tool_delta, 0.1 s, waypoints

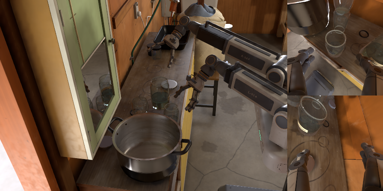R 33 798 1524, -66 63 -41, -74 -63 23, 126, tips 0 -75 146, 12 74 147, -12 74 147. L 131 888 1207, -64 71 -28, -40 0 92, 108, tips 0 63 146, 12 -62 147, -12 -62 147. Camera 1013, -4 57 82, 100 7 0

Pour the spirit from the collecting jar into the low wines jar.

R500500500 L501500502500500500493t500496500i500504500m500504500
